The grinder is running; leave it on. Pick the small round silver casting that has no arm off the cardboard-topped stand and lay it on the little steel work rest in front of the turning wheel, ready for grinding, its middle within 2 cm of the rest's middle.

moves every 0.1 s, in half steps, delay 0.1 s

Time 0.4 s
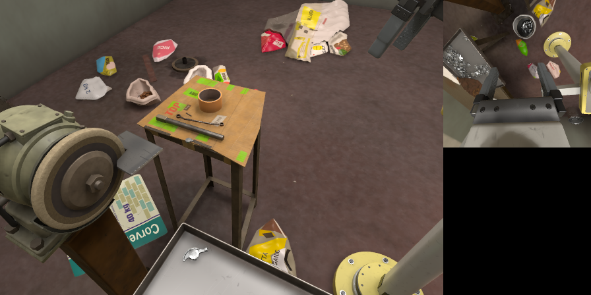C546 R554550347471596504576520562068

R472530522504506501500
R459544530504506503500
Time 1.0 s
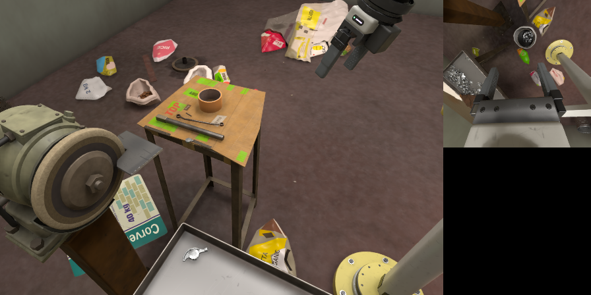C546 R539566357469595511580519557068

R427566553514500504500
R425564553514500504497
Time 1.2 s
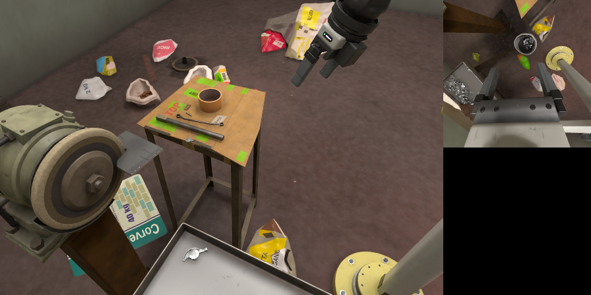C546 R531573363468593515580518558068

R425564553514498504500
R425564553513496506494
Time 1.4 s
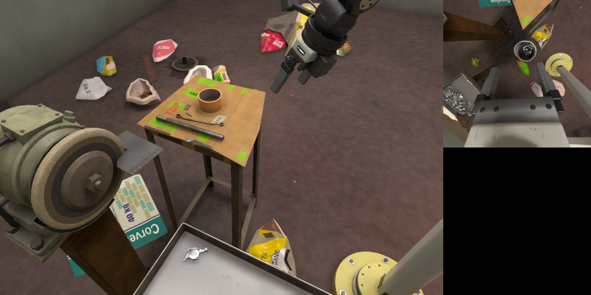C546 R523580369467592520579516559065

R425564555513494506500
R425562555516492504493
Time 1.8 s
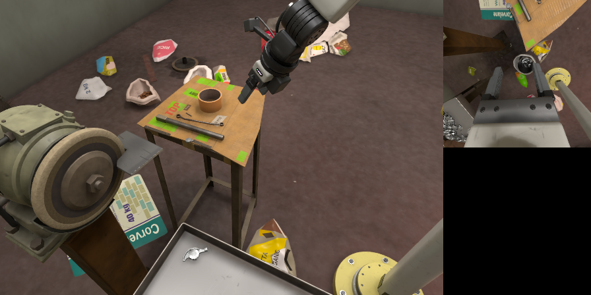C546 R507594380463589527576512564052

R425562553514492504500
R425564553514492504494
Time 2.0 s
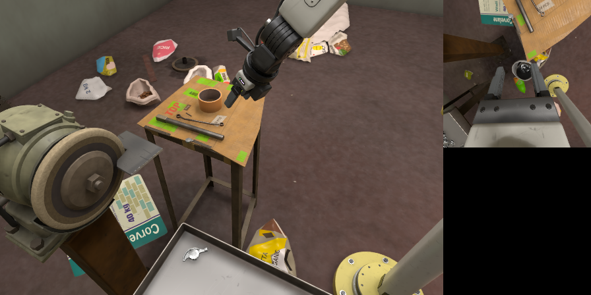C546 R499601386462587531574509567045

R425566551514492502500
R427568551514492502496
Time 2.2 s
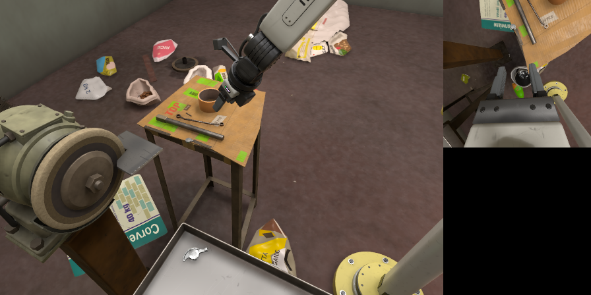C546 R491608391460585533572507569039

R431570550512492502500
R436574547512492502500
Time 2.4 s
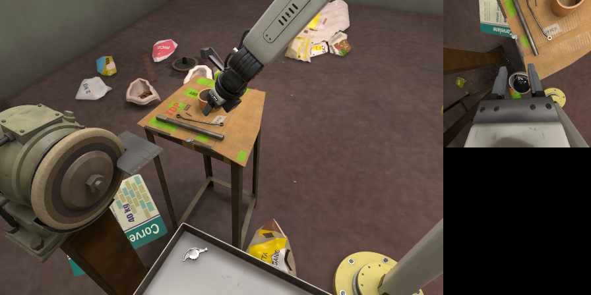C546 R484616397458583536570504571035

R439580543510494504500
R445584540508496503500
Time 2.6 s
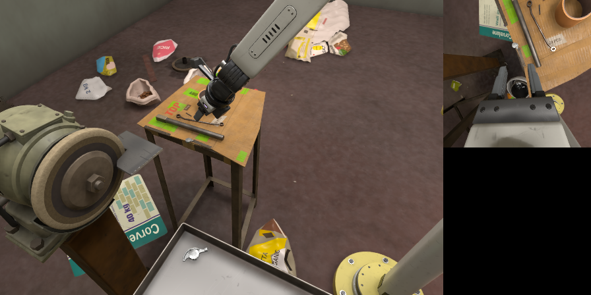C546 R477624402457582538568501573035

R457578532
R470566524502500500500
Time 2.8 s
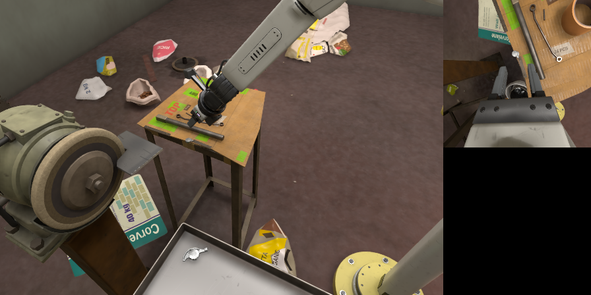C546 R472633406456581539567500574035

R481548515
R489530508500502500500
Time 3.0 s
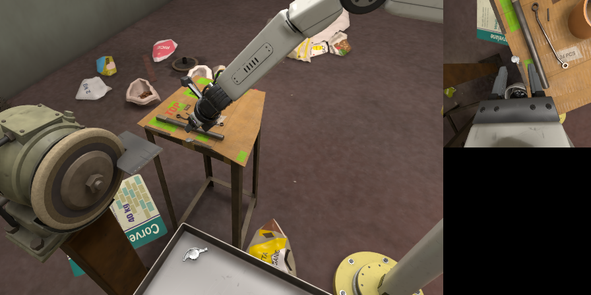C546 R469640408456581540567500574035

R493514503
hold
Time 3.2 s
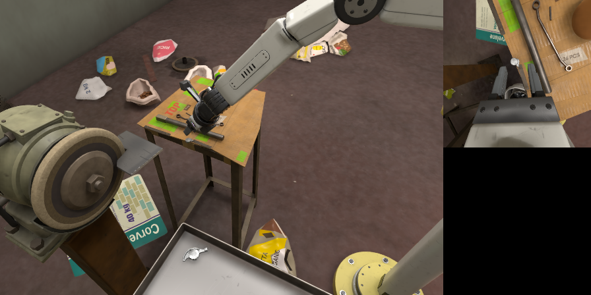C546 R468642409457581540568500574035

hold
hold
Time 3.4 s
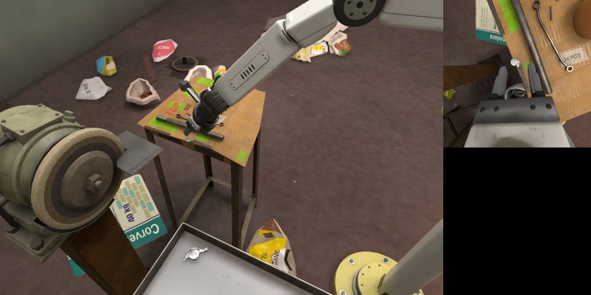C546 R468643409457581540568500573035

hold
hold
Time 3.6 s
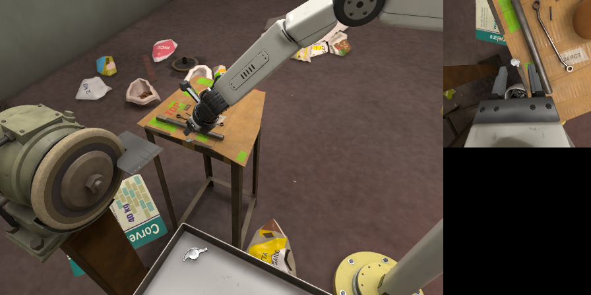C546 R468643409456581540568500574035

hold
hold
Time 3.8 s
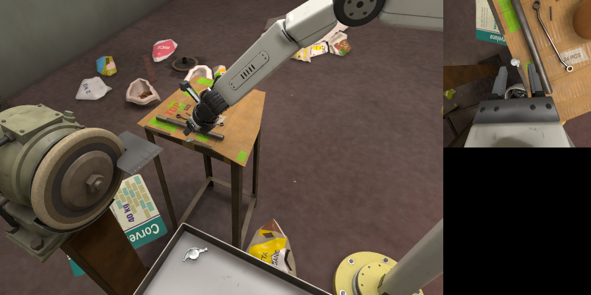C546 R468643409456581540568500574035

hold
hold
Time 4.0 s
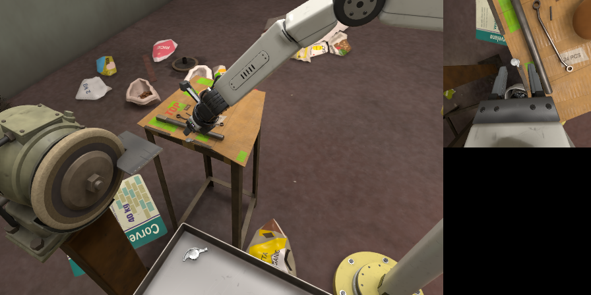C546 R468643409456581540568500574035

hold
hold
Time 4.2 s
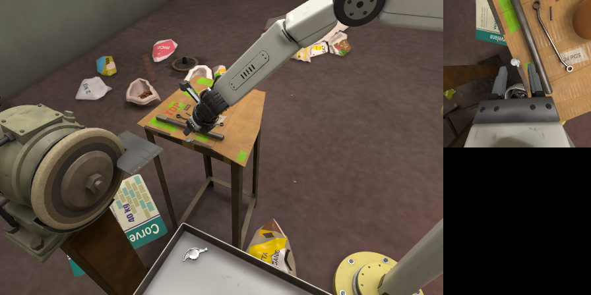C546 R468643409456581540568500574035

hold
hold
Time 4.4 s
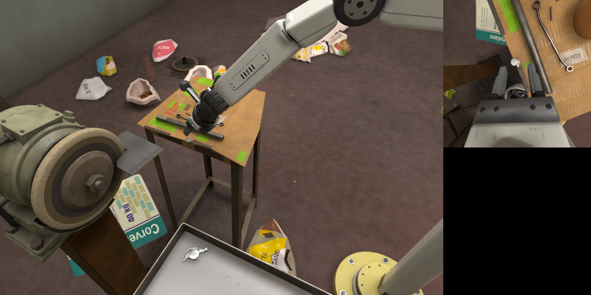C546 R468643409456581540568500574035

hold
hold
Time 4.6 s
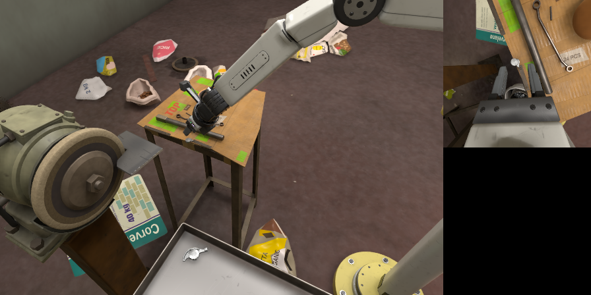C546 R468643409456581540568500574035

hold
hold
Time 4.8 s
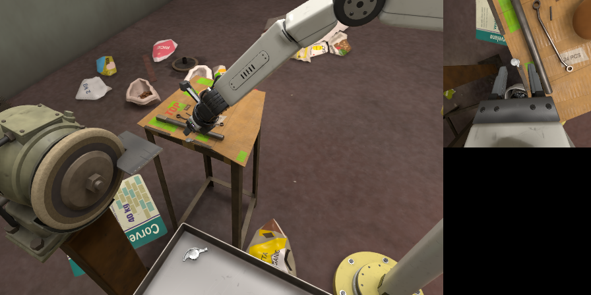C546 R468643409456581540568500574035

hold
hold
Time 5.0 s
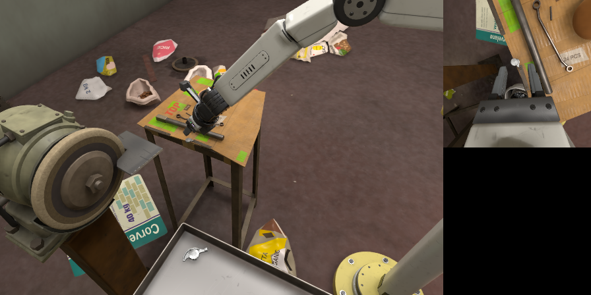C546 R468643409456581540568500574035

hold
hold
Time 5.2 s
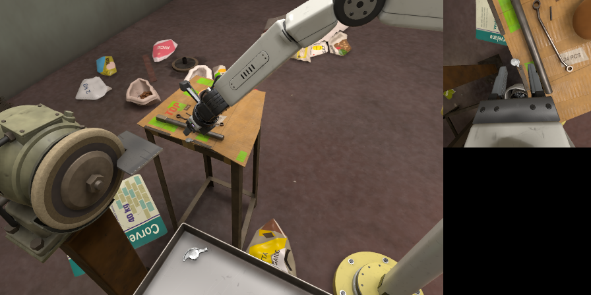C546 R468643409456581540568500574035

hold
hold
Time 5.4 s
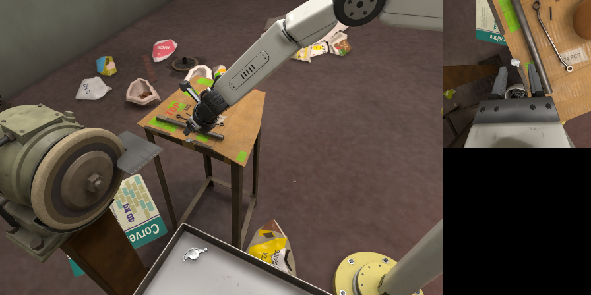C546 R468643409456581540568500574035

hold
hold
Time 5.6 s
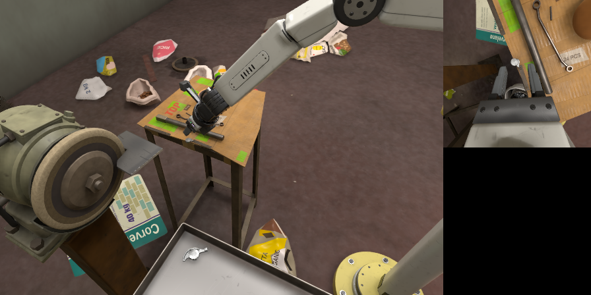C546 R468643409456581540568500574035

hold
hold
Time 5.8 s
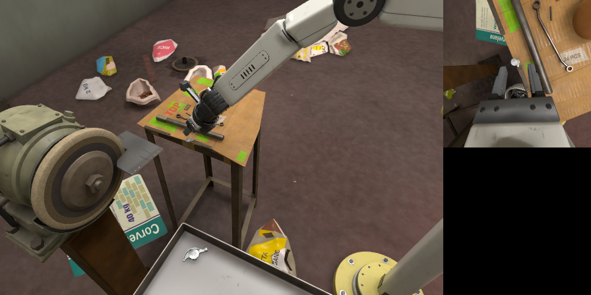C546 R468643409456581540568500574035

hold
hold
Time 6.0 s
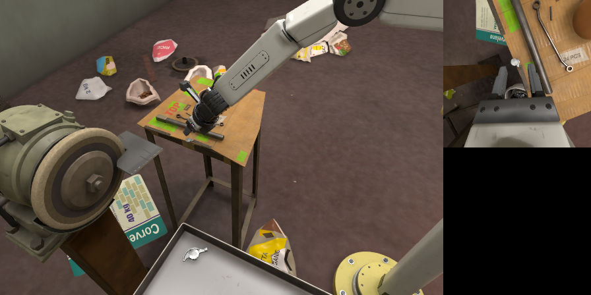C546 R468643409456581540568500574035

hold
hold
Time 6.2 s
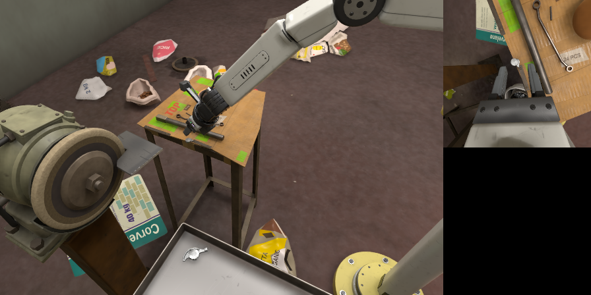C546 R468643409456581540568500574035

hold
hold
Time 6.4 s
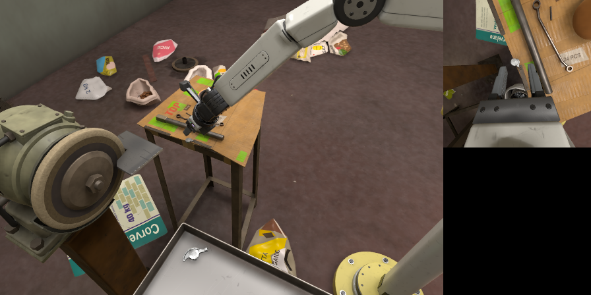C546 R468643409456581540568500574035

hold
hold
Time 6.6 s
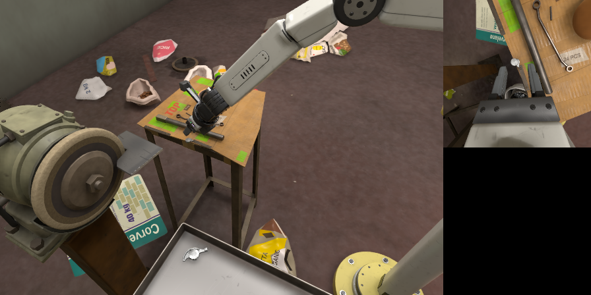C546 R468643409456581540568500574035

hold
hold
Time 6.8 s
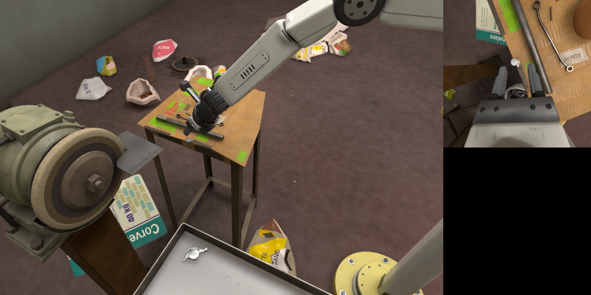C546 R468643409456581540568500574035

hold
hold
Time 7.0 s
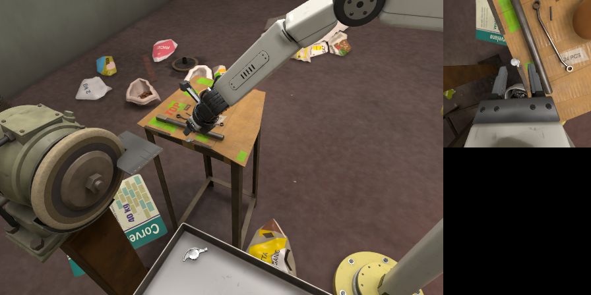C546 R468643409456581540568500574035

hold
hold
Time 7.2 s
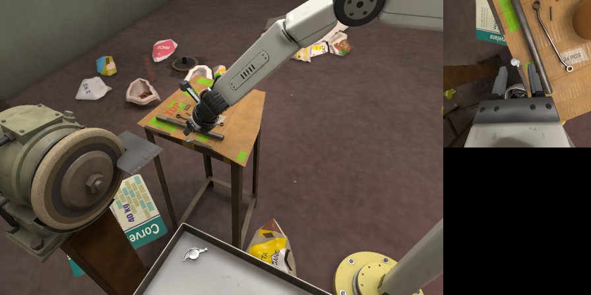C546 R468643409456581540568500574035

hold
hold
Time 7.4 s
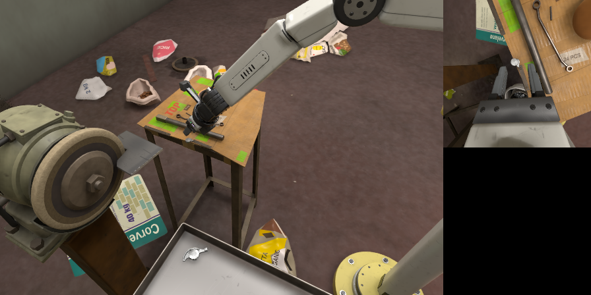C546 R468643409456581540568500574035

hold
hold
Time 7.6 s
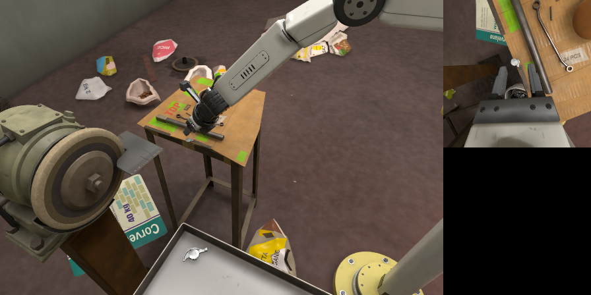C546 R468643409456581540568500574035

hold
hold
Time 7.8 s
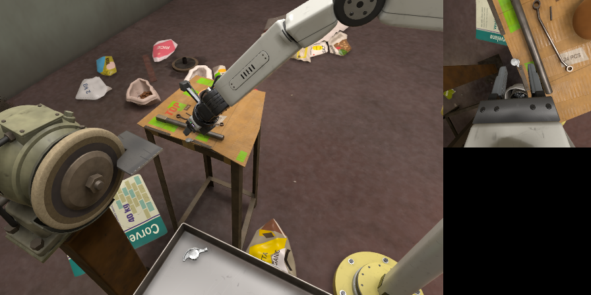C546 R468643409456581540568500574035

hold
hold
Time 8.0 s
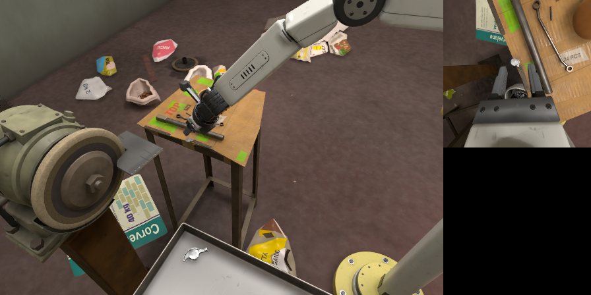C546 R468643409456581540568500574035

hold
hold
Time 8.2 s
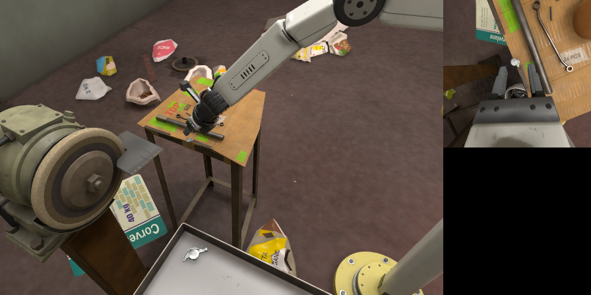C546 R468643409456581540568500574035

hold
hold
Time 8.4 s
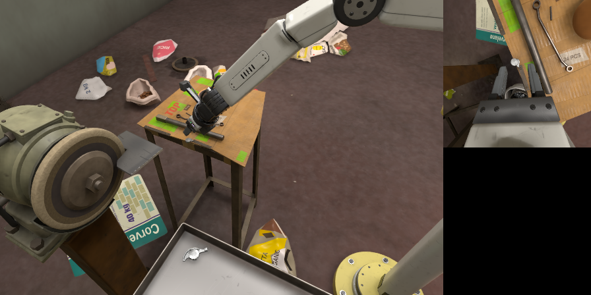C546 R468643409456581540568500574035

hold
hold
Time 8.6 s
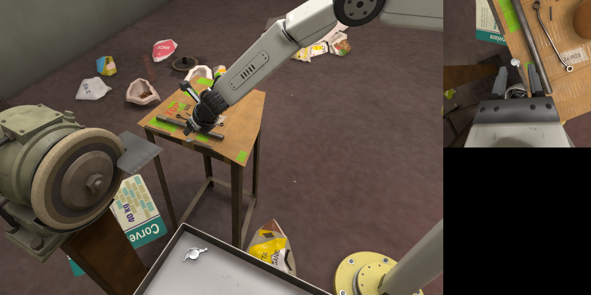C546 R468643409456581540568500574035

hold
hold
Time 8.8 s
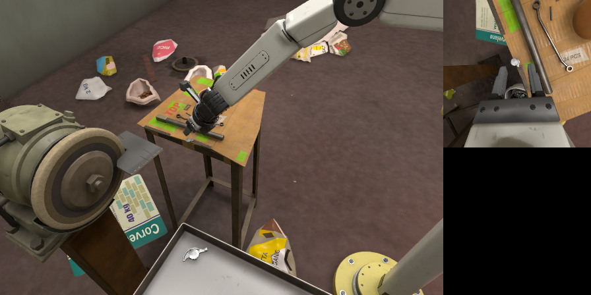C546 R468643409456581540568500574035

hold
hold
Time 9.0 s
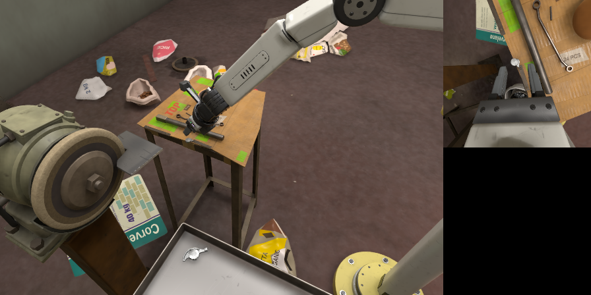C546 R468643409456581540568500574035

hold
hold
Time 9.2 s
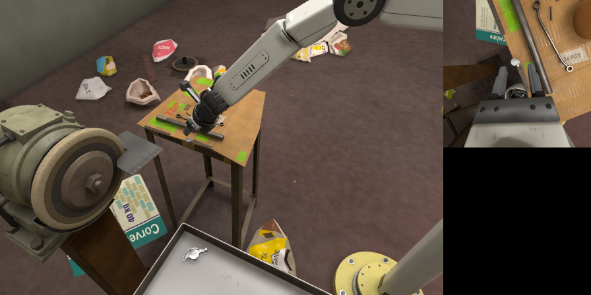C546 R468643409456581540568500574035

hold
hold
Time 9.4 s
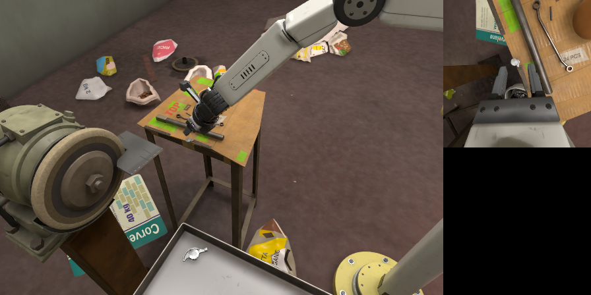C546 R468643409456581540568500574035

hold
hold
